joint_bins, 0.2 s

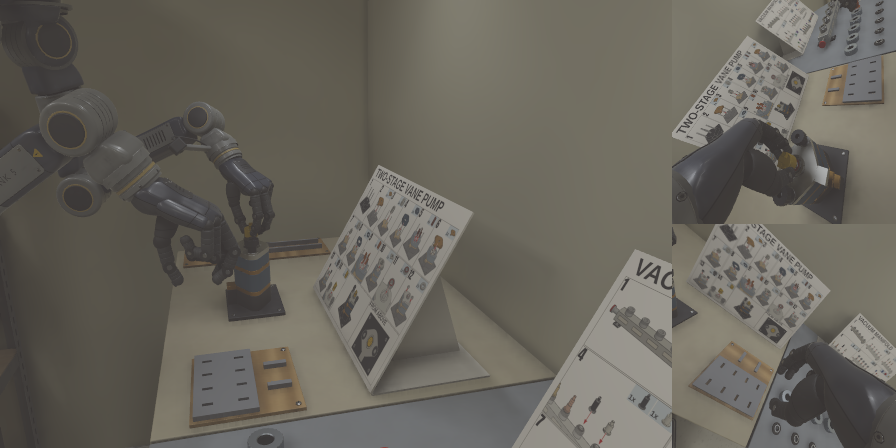R joints 24 -12 -3 134 13 -87 -19, 347 -254 1051, 0 0 -100, 100 0 0, 36, tips 15 21 124, 23 72 125, 6 73 125, -10 40 66, -21 39 60. L joints 40 13 -51 106 30 -81 -28, 439 90 1011, 1 -1 -100, -70 72 -2, 16, tips 14 -33 123, 23 -64 125, 5 -64 125, -10 -43 56, -22 -42 51. Torso joints 751. Base. Camera 379 -959 1308, 21 94 -27, 97 -22 -2

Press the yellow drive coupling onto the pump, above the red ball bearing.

128 128 128 128 128 128 128 97 128 128 128 128 128 128 128 128 128 128 128 128 128 128 128 129 125 128 126 127 131 125 4 128 128 128 128 128 128 128 128 128 128 128 128 128 128 128 128 128 128 128
